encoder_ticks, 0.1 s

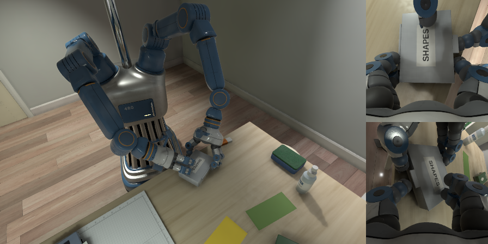R joints -8 78 2 54 51 41 -61, 654 130 39, 21 80 -56, 80 19 57, 50, tips 0 -37 116, 15 36 118, -15 36 118. L joints 10 54 -9 82 54 29 -23, 643 200 27, 47 -46 -75, -75 -66 -6, 81, tips 0 52 116, 15 -51 118, -14 -53 117. Torso joints 75. Camera 1069 47 608, -73 16 -67, 27 96 -6
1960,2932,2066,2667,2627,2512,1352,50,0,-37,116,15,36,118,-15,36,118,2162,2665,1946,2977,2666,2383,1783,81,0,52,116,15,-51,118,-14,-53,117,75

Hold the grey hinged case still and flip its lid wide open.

1952,2945,2058,2641,2623,2523,1377,50,0,-37,116,15,36,118,-15,36,118,2162,2666,1945,2977,2665,2386,1785,75,0,50,116,15,-50,118,-15,-47,117,75
